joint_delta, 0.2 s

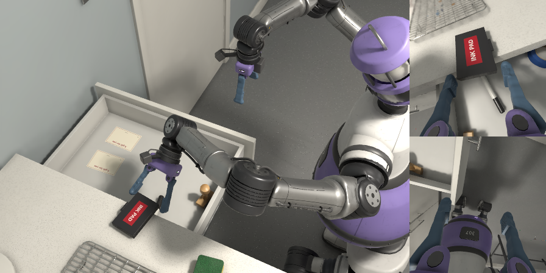R joints 121 5 -92 77 -60 98 -107, 444 25 238, 0 0 -100, 0 -100 0, 100. L joints -50 144 39 91 -100 95 -56, 549 447 150, 10 77 -63, 99 -13 0, 90. Torso joints 57. Camera 115 929 1212, 29 -55 -79, -90 -44 -2

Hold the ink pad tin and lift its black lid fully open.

R500500500499500500499500 L472521493514441535543500
